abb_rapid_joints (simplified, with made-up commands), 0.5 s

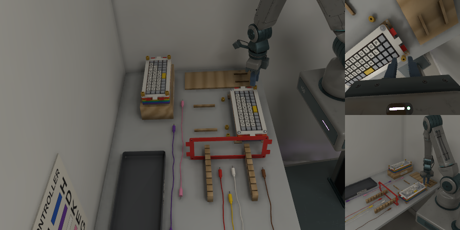R joints 5 27 -30 140 41 20 144, 328 -175 85, 0 0 -100, -59 -81 0, 26. Torso joints 552. Base. Camera 739 930 980, -4 -73 -68, -99 12 -7
MoveAbsJ [5.5,27.2,-30.5,140.4,40.9,20.3,144.2], v10, fine, tool0;
g_MoveTo 25.7;
Set_torso [552.4];
Set_base [0.0,0.0,0.0];

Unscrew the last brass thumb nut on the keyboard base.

MoveAbsJ [3.9,27.2,-32.7,141.5,43.8,20.4,150.2], v20, fine, tool0;
